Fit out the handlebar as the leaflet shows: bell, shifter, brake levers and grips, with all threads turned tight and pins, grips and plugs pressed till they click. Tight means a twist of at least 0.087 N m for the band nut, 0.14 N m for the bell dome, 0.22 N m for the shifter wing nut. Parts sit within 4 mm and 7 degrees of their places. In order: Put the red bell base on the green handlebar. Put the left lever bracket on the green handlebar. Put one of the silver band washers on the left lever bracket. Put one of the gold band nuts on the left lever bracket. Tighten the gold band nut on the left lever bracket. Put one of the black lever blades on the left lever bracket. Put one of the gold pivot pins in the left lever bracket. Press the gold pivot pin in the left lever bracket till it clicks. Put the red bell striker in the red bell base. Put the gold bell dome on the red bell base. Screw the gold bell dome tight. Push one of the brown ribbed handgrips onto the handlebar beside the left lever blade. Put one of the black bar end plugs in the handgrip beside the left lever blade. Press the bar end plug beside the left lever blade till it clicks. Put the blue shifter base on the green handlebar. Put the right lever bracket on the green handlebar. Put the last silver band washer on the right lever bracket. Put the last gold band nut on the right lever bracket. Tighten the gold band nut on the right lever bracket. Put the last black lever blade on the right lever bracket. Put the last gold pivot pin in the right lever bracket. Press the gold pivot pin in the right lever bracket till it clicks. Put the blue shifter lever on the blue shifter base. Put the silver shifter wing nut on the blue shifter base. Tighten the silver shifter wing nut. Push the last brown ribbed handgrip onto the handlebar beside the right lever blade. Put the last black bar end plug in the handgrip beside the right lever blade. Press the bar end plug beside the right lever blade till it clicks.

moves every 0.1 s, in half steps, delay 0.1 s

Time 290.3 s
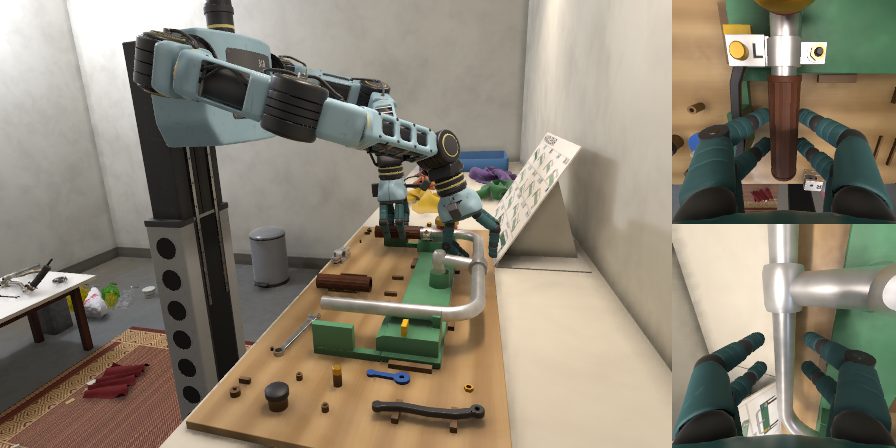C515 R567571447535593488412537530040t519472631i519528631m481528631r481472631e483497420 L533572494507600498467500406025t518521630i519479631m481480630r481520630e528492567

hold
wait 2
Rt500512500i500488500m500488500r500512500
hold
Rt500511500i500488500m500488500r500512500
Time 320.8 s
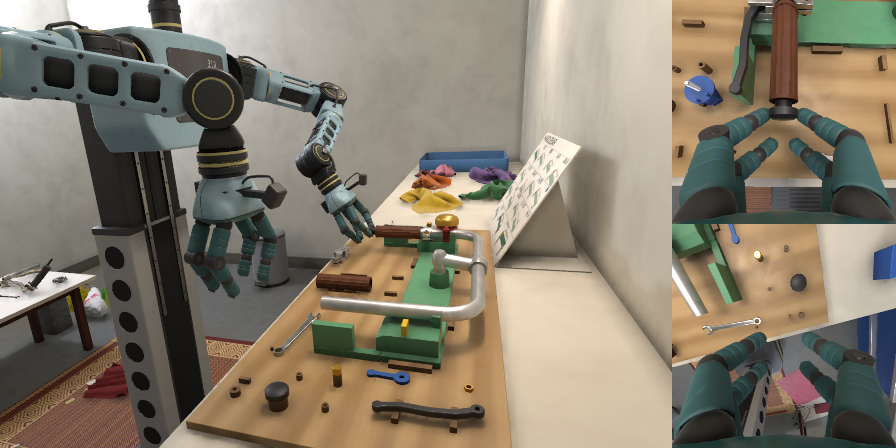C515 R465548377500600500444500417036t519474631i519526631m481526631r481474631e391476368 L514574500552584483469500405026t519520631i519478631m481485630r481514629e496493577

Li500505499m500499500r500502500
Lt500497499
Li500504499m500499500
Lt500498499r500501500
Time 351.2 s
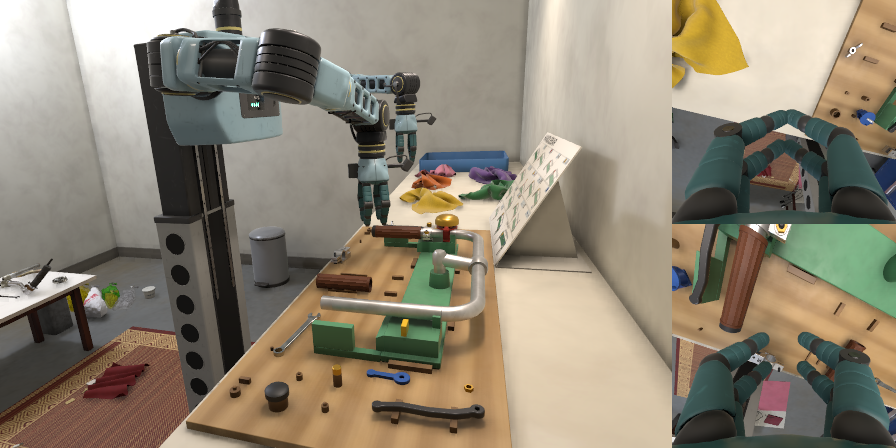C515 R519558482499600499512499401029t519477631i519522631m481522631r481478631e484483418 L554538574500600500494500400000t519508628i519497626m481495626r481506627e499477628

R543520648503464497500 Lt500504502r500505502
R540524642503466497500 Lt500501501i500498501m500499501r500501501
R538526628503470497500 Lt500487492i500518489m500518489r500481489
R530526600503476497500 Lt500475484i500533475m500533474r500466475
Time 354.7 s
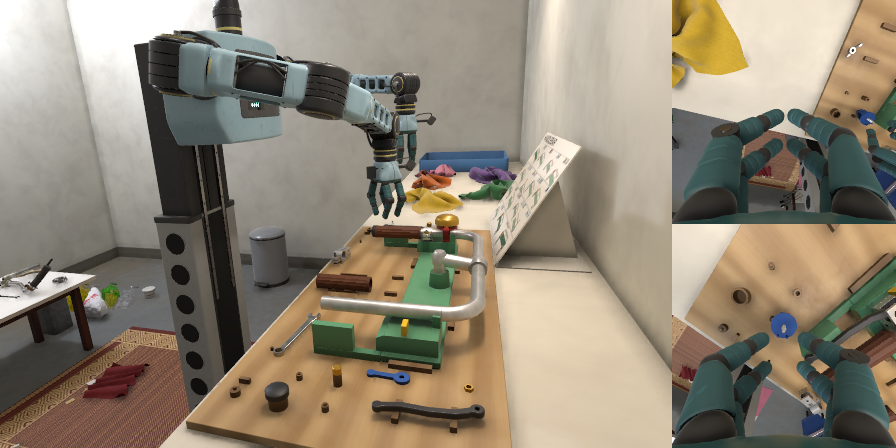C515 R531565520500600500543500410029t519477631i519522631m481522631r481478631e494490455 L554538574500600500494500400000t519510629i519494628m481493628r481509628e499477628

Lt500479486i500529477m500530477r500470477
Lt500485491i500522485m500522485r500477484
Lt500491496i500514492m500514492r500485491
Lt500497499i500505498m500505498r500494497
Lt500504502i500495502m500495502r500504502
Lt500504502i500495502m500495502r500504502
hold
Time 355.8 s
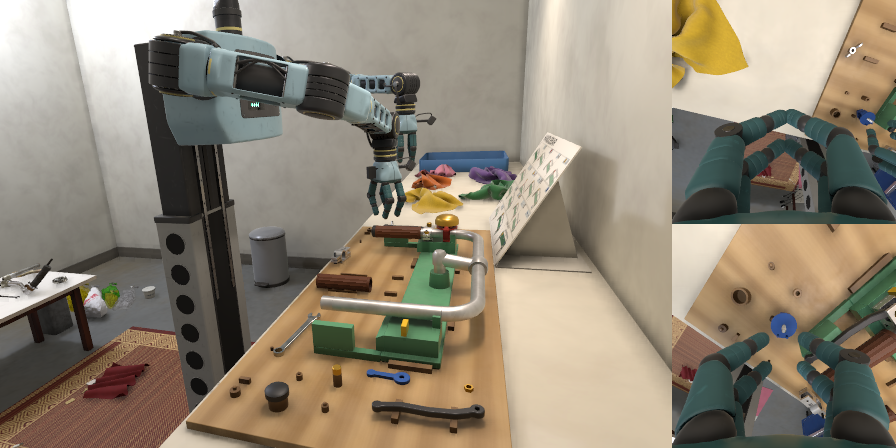C515 R531565520500600500543500410029t519477631i519522631m481522631r481478631e494490455 L554538574500600500494500400000t519507628i519498626m481496627r481506627e499477628

Lt500484491i500521485m500521484r500478484
Lt500490495i500513492m500513492r500486491
Lt500497499i500504498m500504498r500495497
Lt500503502i500495502m500495502r500504502
Lt500504502i500495502m500494502r500505502
Li500496502
Lt500493496i500509495m500510495r500490495
Lt500480489i500526483m500527483r500472483
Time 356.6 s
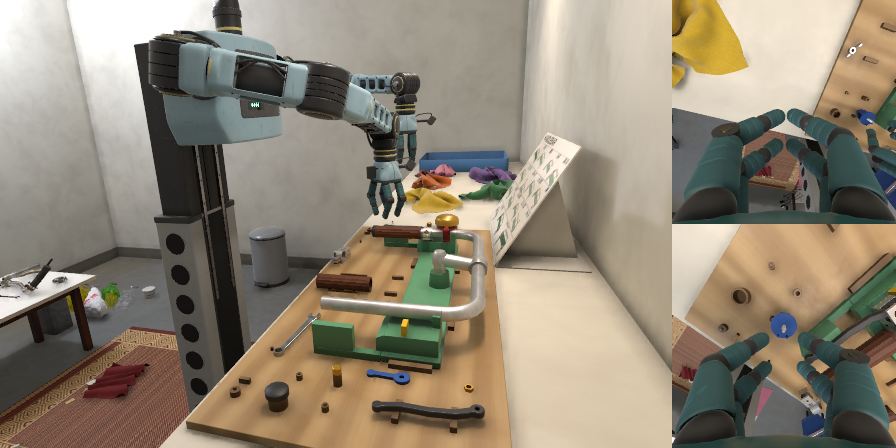C515 R531565520500600500543500410029t519477631i519522631m481522631r481478631e494490455 L554538574500600500494500400002t519511630i519493628m481491628r481511629e499477628

Lt500472482i500536470m500537470r500463470
Lt500478486i500529477m500530477r500470477
Lt500484491i500522485m500522485r500477485
Lt500491495i500513492m500514492r500485491
Lt500497499i500505498m500505498r500494497
Lt500503502i500495502m500495502r500504502
Lt500503502i500494503m500495502r500505502
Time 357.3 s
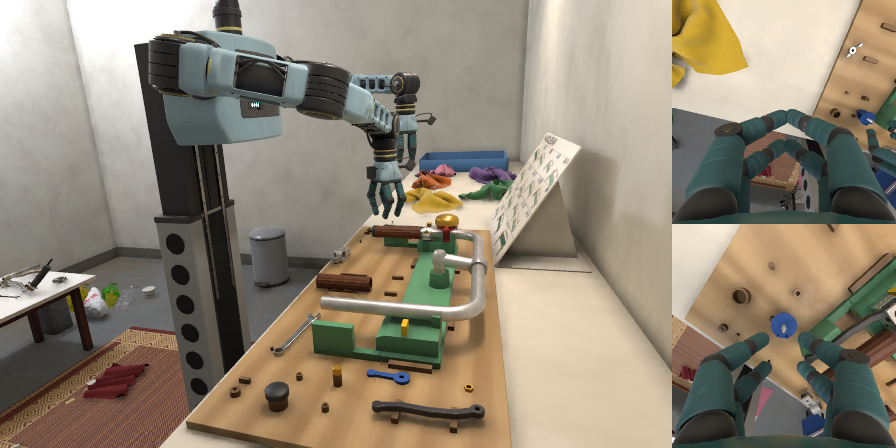C515 R531565520500600500543500410029t519477631i519522631m481522631r481478631e494490455 L554538574500600500494500400000t519508629i519497626m481495627r481507627e499477628

R501506501
R506512503 Lt500492496i500511494m500511494r500488494
R514524506 Lt500479488i500528481m500528481r500471481
R519534509 Lt500474481i500535469m500535470r500464470
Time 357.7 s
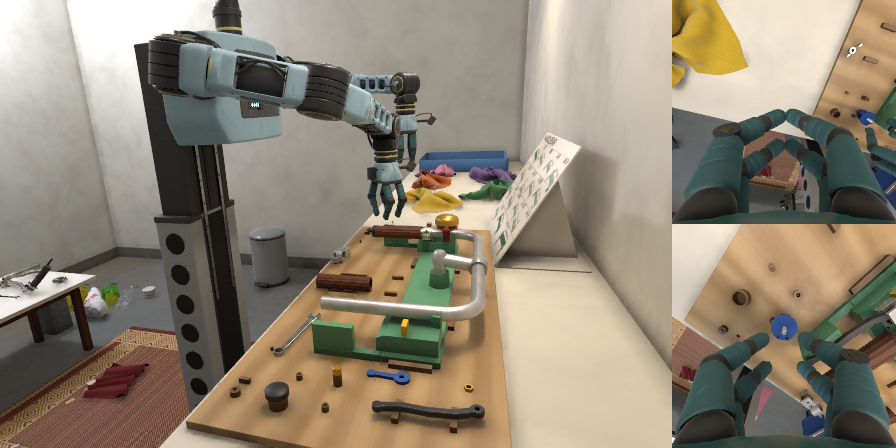C515 R531566521500600500543500410029t519477631i519522631m481522631r481478631e494491456 L554538574500600500494500400000t519507629i519496627m481495627r481507627e499477628

R519540509 Lt500480486i500528477m500528477r500471477
R515540508 Lt500486491i500520485m500520485r500479485
R510538505 Lt500492496i500512493m500512493r500487492
R504534502 Lt500498500i500503499m500503499r500496498
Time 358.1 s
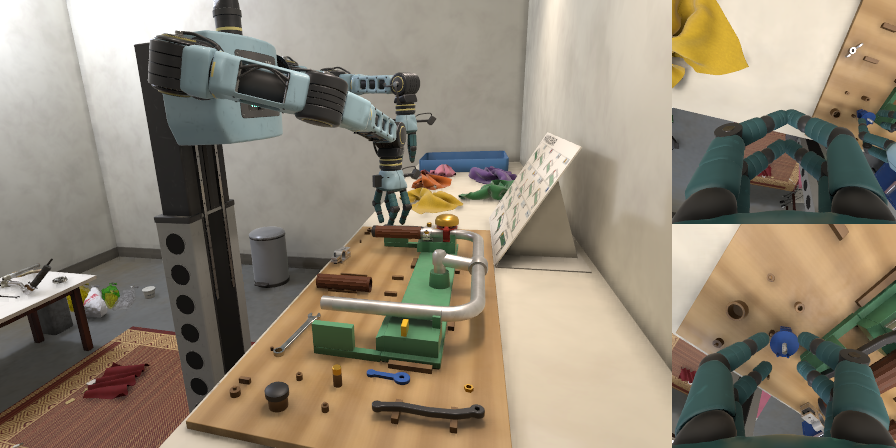C515 R535572522499600500543500410029t519477631i519522631m481522631r481478631e493494461 L554538574500600500494500400000t519507628i519498625m481496626r481506627e499477628

R500526500 Lt500504503i500494503m500494503r500505503
R497520500 Lt500504502r500505502
hold
Lt500491496i500511494m500512494r500488494
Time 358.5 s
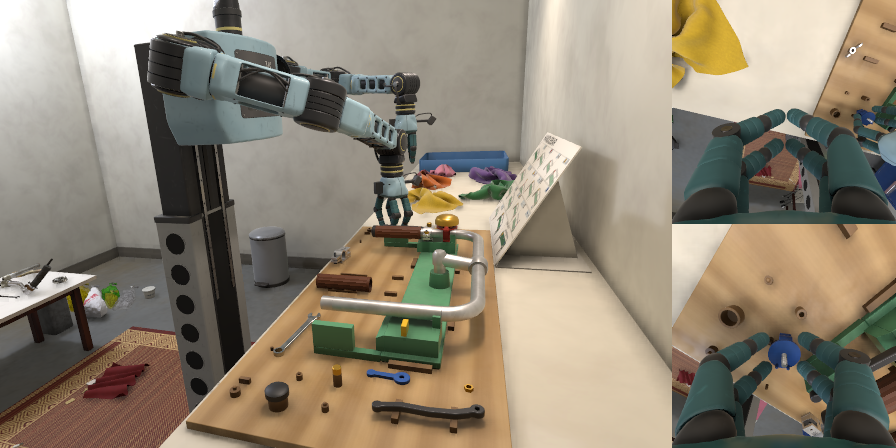C515 R535576522500600500543500410029t519477631i519522631m481523631r481478631e492496463 L554538574500600500494500400002t519511630i519493628m481491628r481510629e499477628

Lt500479488i500528481m500529481r500471481
R499502499 Lt500473481i500536470m500536469r500463470
Lt500479486i500528478m500529477r500470477
Lt500485491i500520486m500521485r500478485
Lt500491496i500512493m500513492r500486492
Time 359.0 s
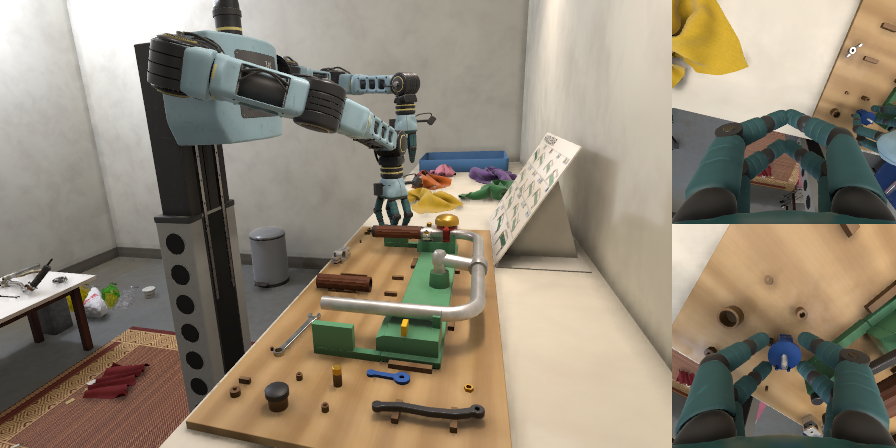C515 R535576522500600500543500410029t519477631i519522631m481522631r481478631e492497464 L554538574500600500494500400000t519508628i519497626m481495627r481506627e499477628

Lt500498499i500503498m500504498r500495498
Lt500504502i500494503m500495502r500505502
Rt500505500i500495500m500494500r500505500 Lr500505502
hold
Rt500505500i500495500m500494500r500505500 Lt500493497i500510495m500510495r500490495
Rt500505500i500495500m500494500r500506500 Lt500480489i500527482m500527483r500473483
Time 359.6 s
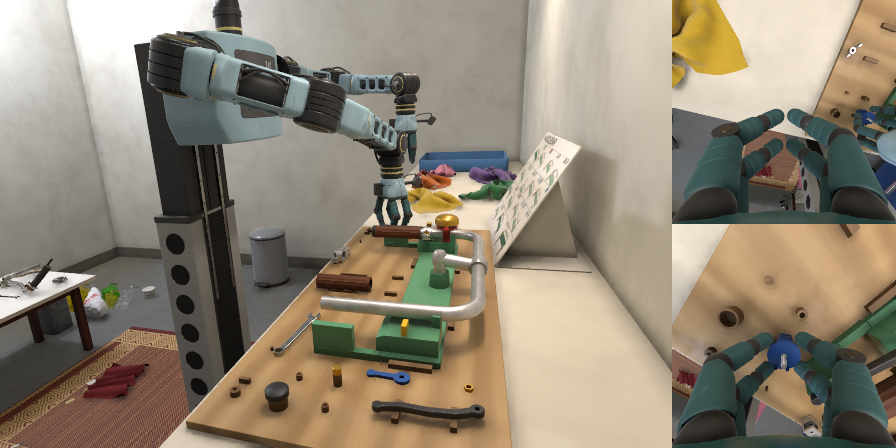C515 R535576522500600500543500410021t519482631i519518631m481518632r481482631e492497464 L554538574500600500494500400002t519511630i519493628m481492628r481510629e499477628

Rt500505500i500495500 Lt500473481i500536469m500536470r500463470
Rt500502499i500496498m500495498r500504498 Lt500478486i500529477m500530477r500469477
Rt500504498i500491496m500490496r500509496 Lt500484491i500522485m500522485r500477485
Rt500505498i500490496m500489495r500510496 Lt500491495i500513491m500514491r500485491
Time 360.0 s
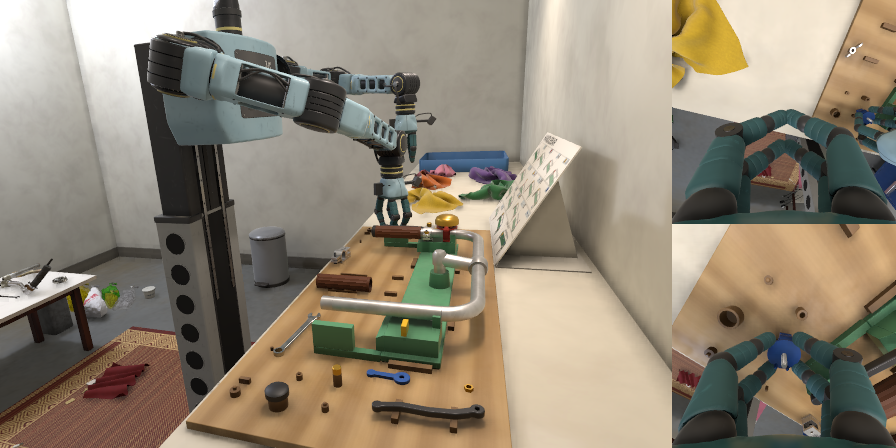C515 R535576522500600500543500410017t519484631i519516631m481516632r481484631e492497464 L554538574500600500494500400000t519507628i519498626m481496626r481506627e499477628

R497500500500498500500t500505498i500491497 Lt500497499i500505497m500505497r500494497
Ri500492497m500491496 Lt500503502i500495502m500496502r500504502
Rm500492497 Lt500504502i500495502m500495502r500505502
Li500496502
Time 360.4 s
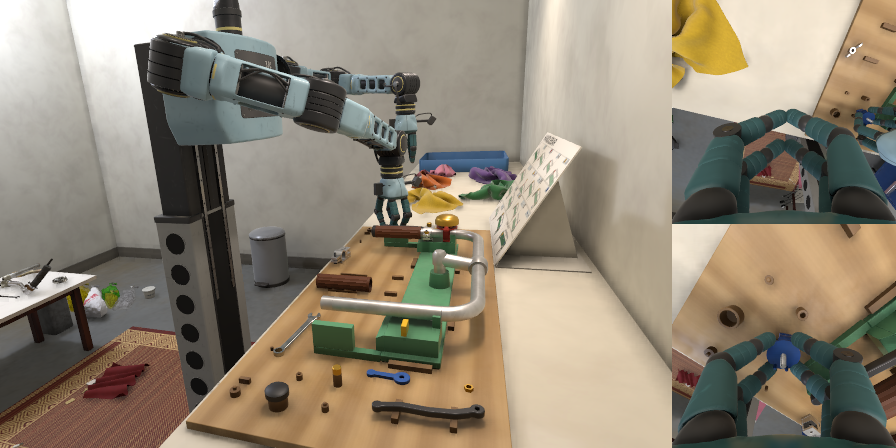C515 R535576522500600500544500410015t519484631i519515630m481515631r481484631e492497464 L554538574500600500494500400000t519509629i519495627m481494628r481508628e499477628

Lt500493497i500509496m500510496r500490496
Lt500480489i500526483m500527483r500472483
Lt500472481i500536469m500536469r500463469
Lt500479486i500529477m500529476r500470476
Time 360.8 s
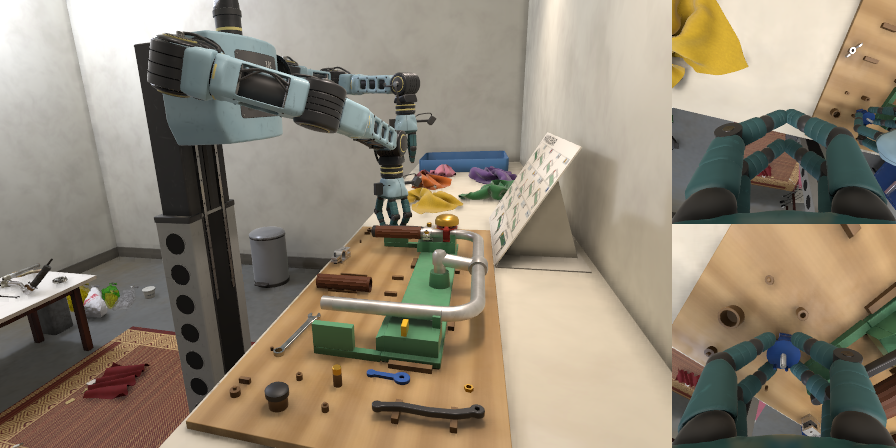C515 R535576522500600500544500410015t519484630i519515630m481515631r481484631e492497464 L554538574500600500494500400000t519507628i519498626m481496627r481506627e499477628

Lt500485492i500521486m500522485r500478485
Lt500491496i500513493m500513492r500486492
Lt500497499i500504498m500504497r500495497
Lt500504502i500495503m500495503r500504502
Li500495502m500495502r500504502
hold
Lt500491496i500511494m500512494r500488494
Lt500479488i500528481m500529481r500472481
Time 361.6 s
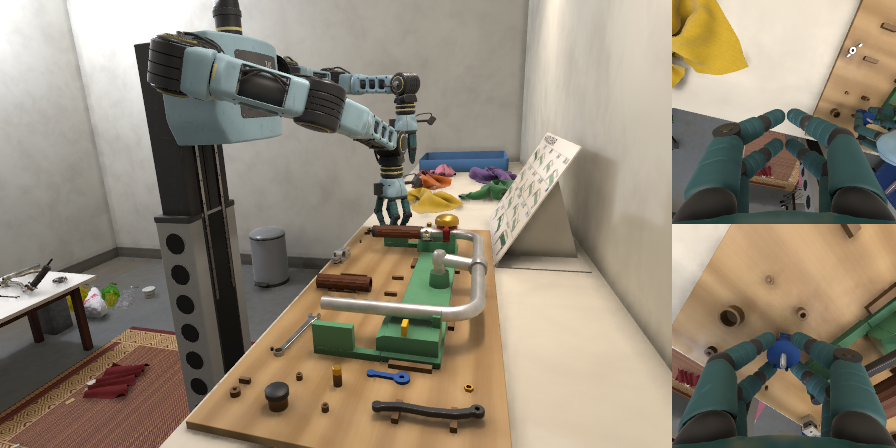C515 R535576522500600500544500410015t519484630i519515630m481515631r481484631e492497464 L554538574500600500494500400002t519511630i519493628m481491629r481510629e499477628

Lt500474481i500535469m500536469r500465469
Lt500480486i500528477m500529477r500471477
Lt500486491i500520485m500521485r500479485
Lt500492496i500512493m500513492r500487492
Lt500498500i500503499m500504498r500496498
Lt500504502i500494503m500494502r500505502
Li500494503r500505502
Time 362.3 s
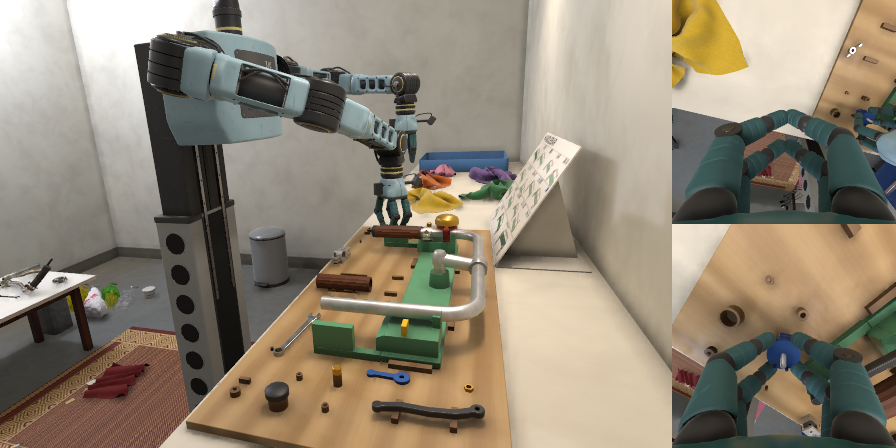C515 R535576522500600500544500410015t519484630i519515630m481515631r481484631e492497464 L554538574500600500494500400000t519508628i519497626m481495627r481507627e499477628

Li500495502
Lt500491496i500511494m500512494r500488494
Lt500479488i500528480m500529481r500471481
Lt500473482i500536470m500536470r500463470
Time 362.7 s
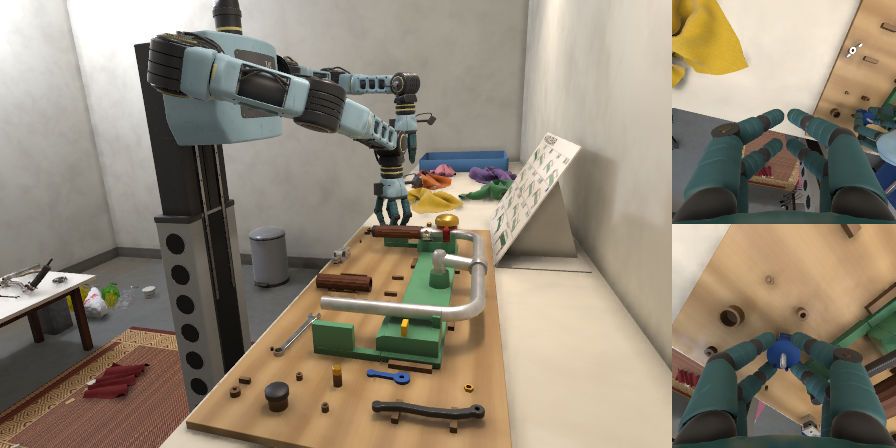C515 R535576522500600500544500410015t519484630i519515630m481515631r481484631e492497464 L554538574500600500494500400000t519509629i519494627m481493628r481509628e499477628

R497500497 Lt500480487i500528478m500528478r500471478
R497496497 Lt500486492i500520486m500521486r500479486
R497486497500502500500 Lt500492496i500512493m500512493r500487493
R496472493500504500500 Lt500498500i500503499m500503499r500496499
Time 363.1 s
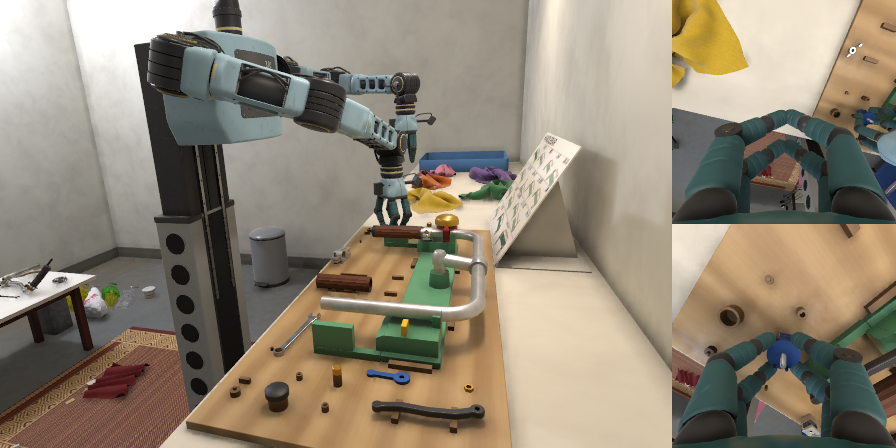C515 R535576522500600500544500410015t519484630i519515630m481515631r481484631e492497464 L554538574500600500494500400000t519507628i519497626m481496627r481506627e499477628

R491450484500508500500 Lt500504502i500494503m500495502r500505502
R487424471500514500500
R482406460501522501500
R477396448500528503500 Lt500490496i500513493m500513493r500486493
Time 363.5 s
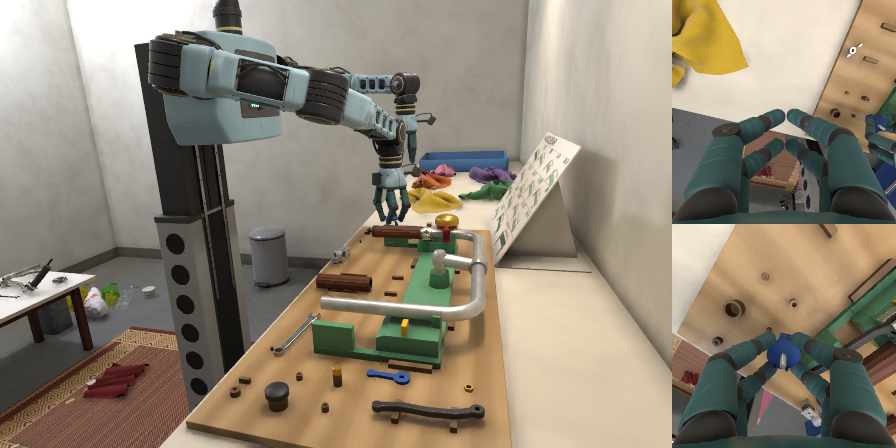C515 R534567520500600500540500408015t519484630i519515630m481515631r481484631e494493459 L554538574500600500494500400002t519511630i519493628m481492628r481510629e499477628

R470404432500536503500 Lt500478488i500530479m500529480r500470480
R463424415500544506500 Lt500474482i500535469m500535470r500465470
R455450397500554506500 Lt500480487i500528478m500528478r500472478
R449474382500562508500 Lt500486492i500520486m500520486r500479486
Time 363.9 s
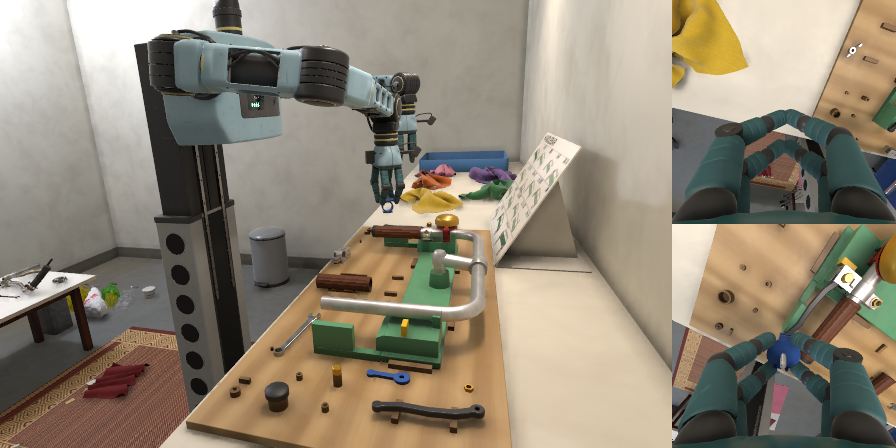C515 R530553509499600501520501402015t519484630i519515630m481515631r481484631e494485444 L554538574500600500494500400000t519507628i519497626m481496626r481506627e499477628

R445490374500568508500 Lt500493496i500511493m500512493r500488493
R442496369497570508500 Lt500499500i500502499m500503499r500497499
R442500369497570508500 Lt500504502i500494502m500494502r500505502
R441502367497570508500 Lt500504502i500494502m500495502r500505502
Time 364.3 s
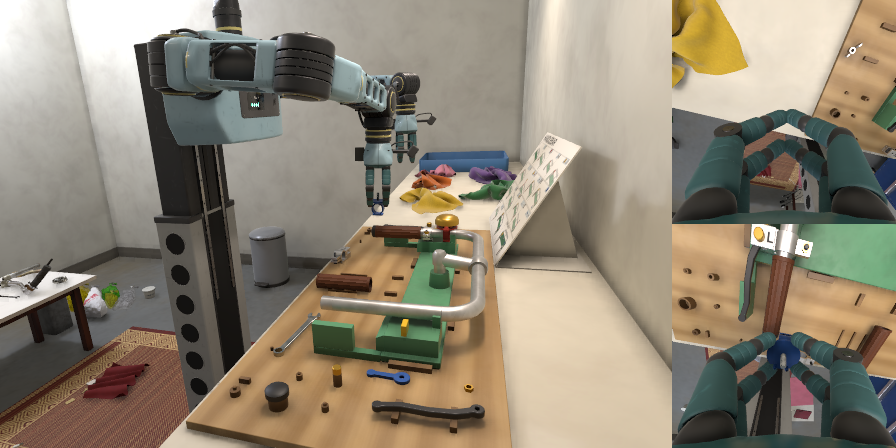C515 R522551490497600502485501401015t519484630i519515630m481515631r481484631e488482425 L554538574500600500494500400000t519508629i519496626m481495627r481507627e499477628

R441502367497572508500 Li500496502
R441502367495572510500 Lt500490495i500513493m500513493r500487493
R441502367495572510500i501493498m501493498r501510496 Lt500478487i500530480m500530480r500470480
R441502367495570510500 Lt500474482i500535470m500535470r500464470
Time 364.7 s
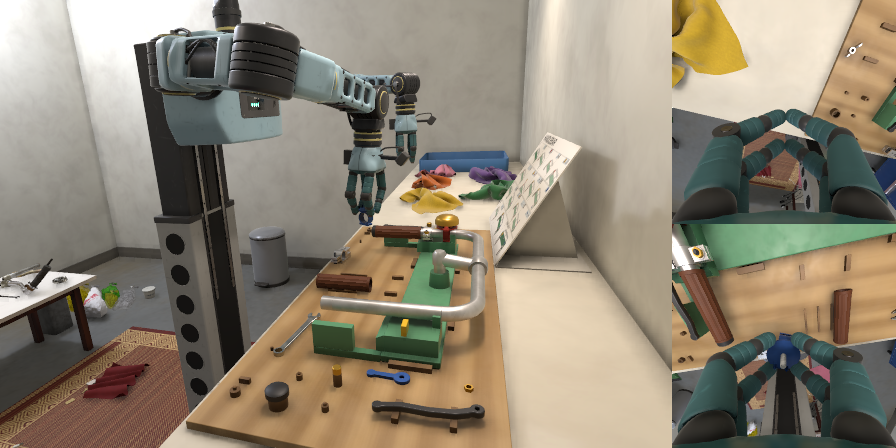C515 R513551469494600503448499414015t519484630i519515630m481515631r481484631e475482407 L554538574500600500494500400000t519507628i519496626m481495626r481507627e499477628

R441502367495570510500 Lt500481488i500527479m500527479r500472479
R442502369494570511500i501492497m501491497r501509496 Lt500487492i500519486m500519486r500479486
R442504369494570511500e388486448 Lt500493496i500511493m500511493r500488493
R442504369492572510500e389482458 Lt500499500i500502499m500502499r500497499
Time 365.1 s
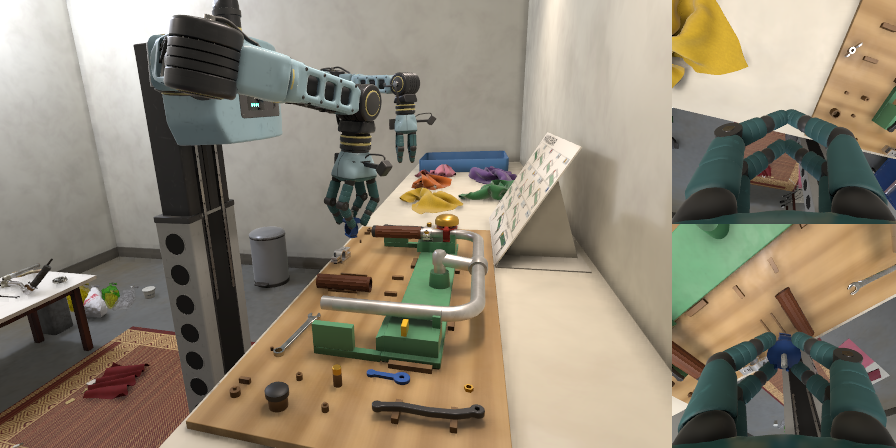C515 R504550448490599504420495440015t519484630i519516631m481515631r481485630e458481395 L554538574500600500494500400000t519507628i519498625m481496626r481506627e499477628

R442502369492572510500e388484467 Lt500504502i500493503m500494503r500505502
R442502369491570511500 Li500494503r500505502
R442510371491568511500 Lm500496502
R446526379490564509500 Lt500490496i500513493m500514493r500487493
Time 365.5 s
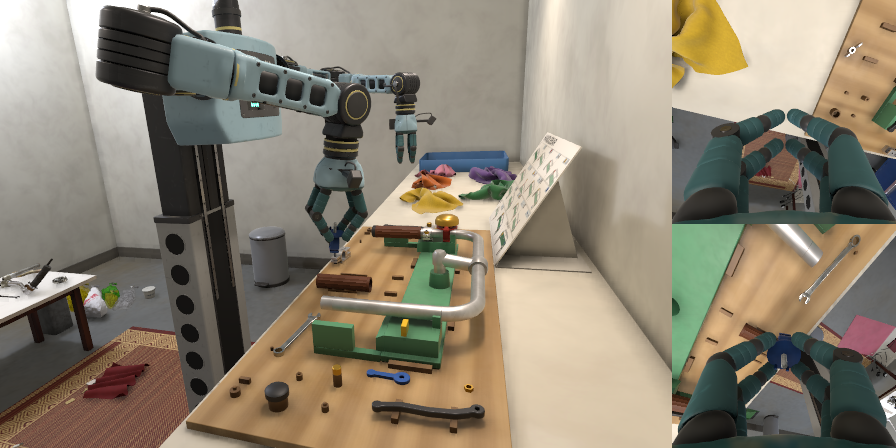C515 R496551427487599505404489474015t519484630i519515631m481515631r481485630e440478389 L554538574500600500494500400003t519511630i519492628m481491629r481510628e499477628

R451548390491558508500 Lt500478487i500530479m500530479r500470480
R459570408493550507500 Lt500474482i500535470m500535470r500464471
R467578425494540505500 Lt500481487i500527479m500527478r500472479
R474570445496528504500 Lt500487493i500519487m500520486r500480487
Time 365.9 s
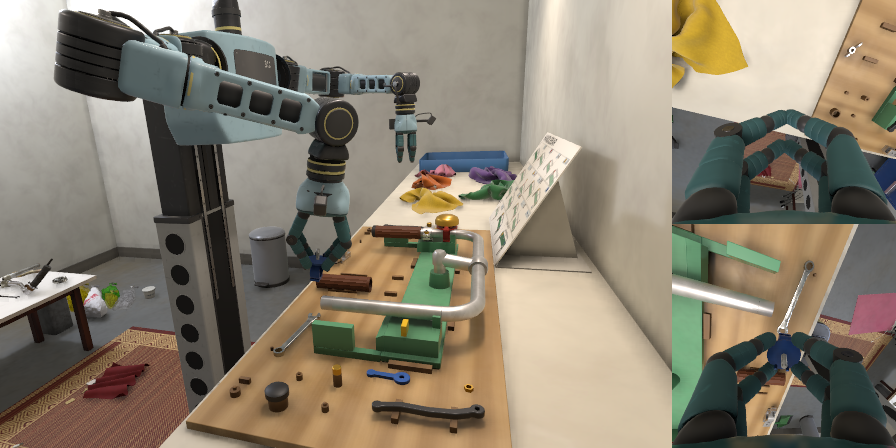C515 R489558410484599506401484506015t519484630i519515631m481515631r481485630e428479388 L553538574500600500494500400000t519507628i519497626m481496626r481505626e499477627

R482552465494518503500 Lt500493497i500511494m500512493r500488494
R488530481 Lt500499500i500502499m500503499r500497499
R495514491497504500500 Lt500505503i500494503m500495503r500506503
Lt500504502m500495502
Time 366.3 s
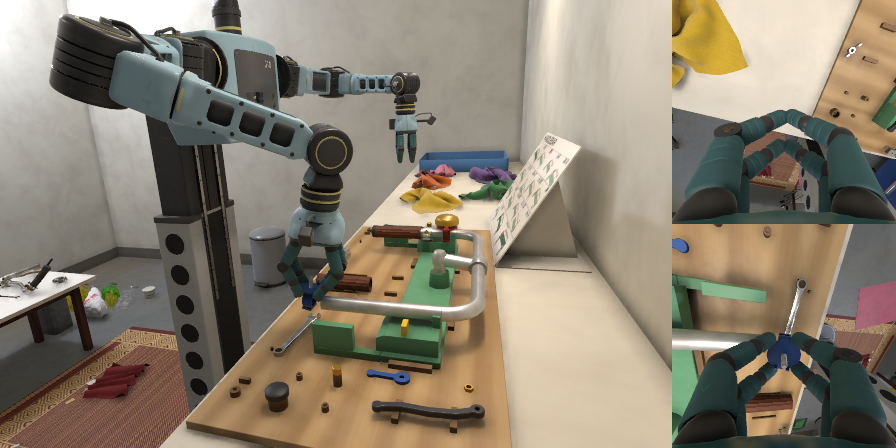C515 R486566405483598505403483516015t519484630i519515631m481515631r481485630e427481388 L554538574500600500494500400000t519508629i519496626m481495627r481507627e499477627

hold
Ri501492497m501491497r501509497 Lt500490495i500513493m500513493r500486493
Lt500478487i500530479m500530479r500469479
Lt500474482i500535470m500536470r500463470
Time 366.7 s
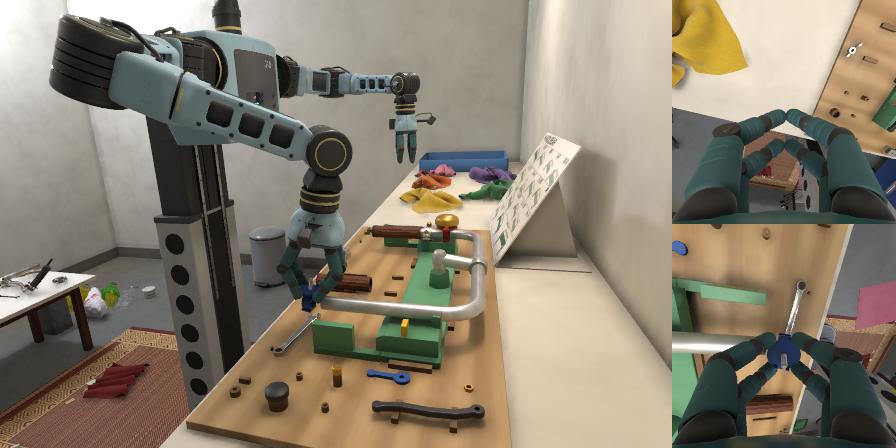C515 R486566404483598505403483516015t519484630i519515631m481515631r481485630e427481388 L554538574500600500494500400000t519508628i519496626m481495627r481506627e499477627

Lt500480487i500527478m500529478r500471478
Lt500486492i500519487m500521486r500479486
Lt500493496i500511493m500512492r500487492
Lt500499500i500502499m500503498r500496498
Lt500504502i500493503m500495502r500505502
Li500494503
Ri501492497m501491497r501509498 Lm500497502
Ri501492497m501491497r501509498 Lt500490495i500513493m500513493r500487493
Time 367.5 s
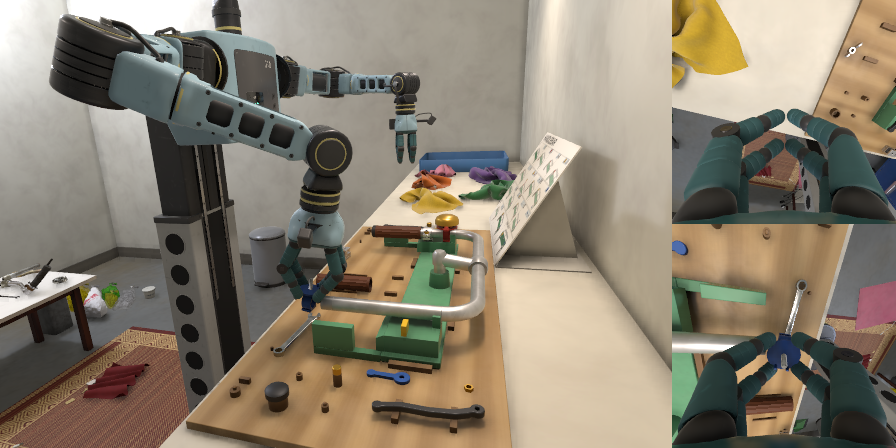C515 R486566404483598505403483516015t519484630i519515631m481515631r481485630e427481388 L554538574500600500494500400002t519511630i519492628m481492628r481510629e499477627

Ri501492497m501491497r501509497 Lt500478487i500530479m500530479r500470479
R500500500 Lt500474482i500535470m500535470r500465470
R503502500500498500500 Lt500481488i500527479m500528479r500472479
R509502498501496501500 Lt500487492i500519486m500520486r500479486
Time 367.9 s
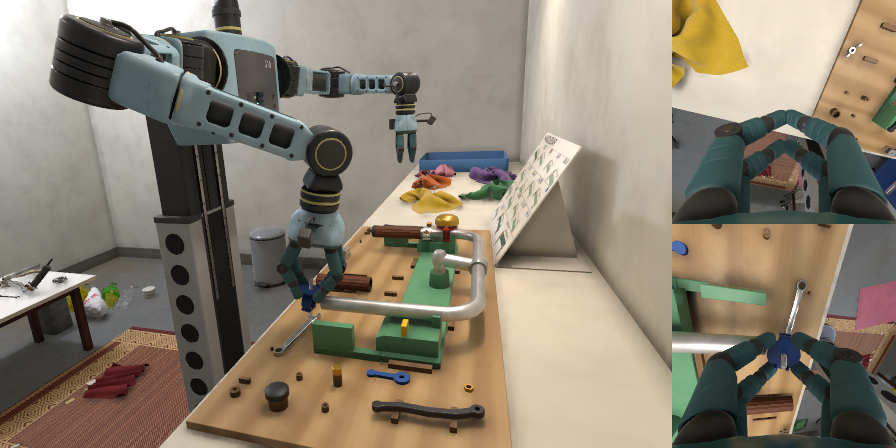C515 R486566404483598505403483516015t519484630i519515631m481515631r481485631e427481388 L554538574500600500494500400000t519507627i519497626m481496626r481506626e499477627

R511502498501494501500 Lt500493497i500511493m500512493r500488493
R513502496501494501500i501492497m501491496r501509496 Lt500499500i500502499m500503499r500497499
R511502498501494501500i501492497m501491496r501509496 Lt500505503i500494503m500494503r500505503
R509502498i501492497m501491497r501509497
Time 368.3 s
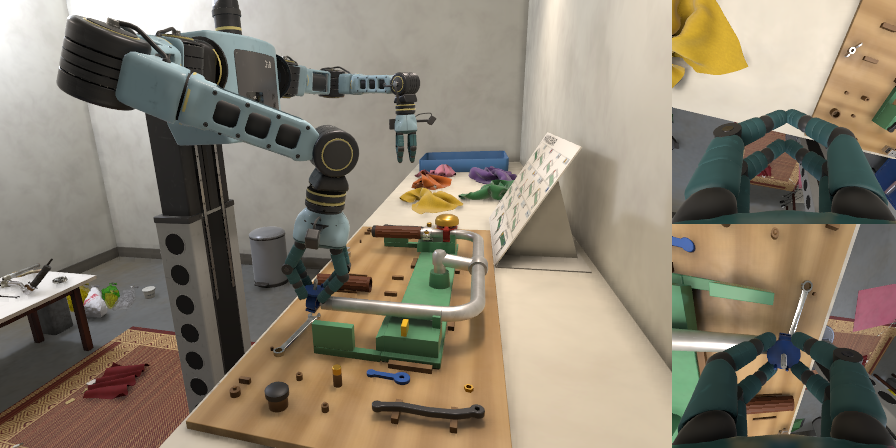C515 R488566404482598506403482513015t519484630i519515631m481515631r481485631e429481388 L554538574500600500494500400000t519508628i519496626m481495627r481507627e499477627

R507502499i501492497m501492497r501509497
R504502499497500497500i501492497m501492497r501509497 Lt500490495i500513493m500513493r500486493
R503504500497500494500i501492497m501491497r501509497 Lt500477487i500530479m500530479r500470479
R500504500496500490500i501492497m501491497r501509497 Lt500473481i500536469m500535469r500465469
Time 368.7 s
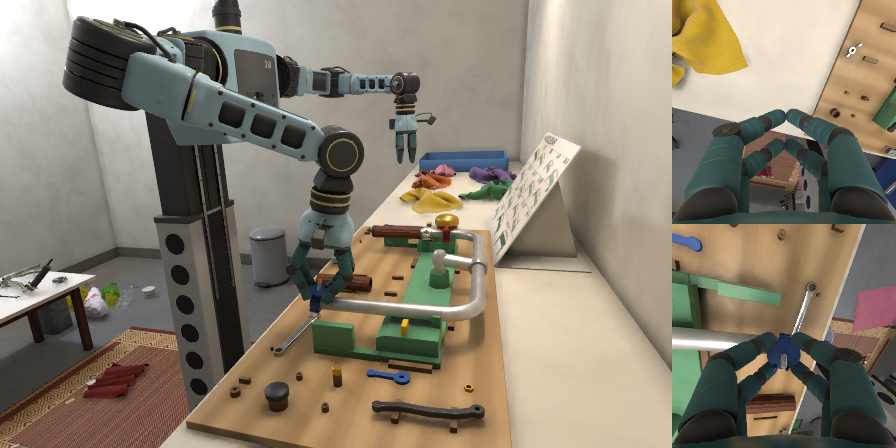C515 R490566404482598505402482512015t519484630i519515631m481515631r481484631e431481388 L554538574500600500494500400000t519508628i519496626m481495627r481506627e499477627

R500504500495500488500i501492497m501491497r501509497 Lt500480487i500528479m500528478r500472478
R500502500495500486500i501492497m501491497r501509497 Lt500486492i500520486m500520486r500480486
R500502500495500486500i501492497m501491497r501509497 Lt500492496i500512493m500512493r500489493
R500502500495500486500i501492497m501492497r501509497 Lt500498500i500503499m500503499r500498499
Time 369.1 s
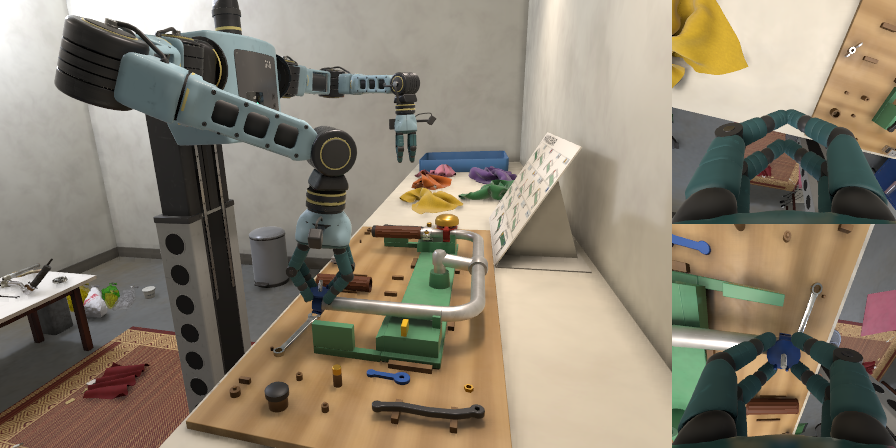C515 R490567403489599503401488512015t519484630i519515631m481515631r481484631e428481388 L554538574500600500494500400000t519507628i519498626m481496626r481506627e499477627

R500500500495500486500i501492497m501492497r501509497 Lt500504503i500494503m500494503r500506503
R499500501496500487500i501492497m501491497r501509497 Lr500505502
R497500500496500490500i501492497m501491497r501509497 Lt500502501m500496502
Ri501492497m501492497r501509497 Lt500490495i500513493m500514493r500486493
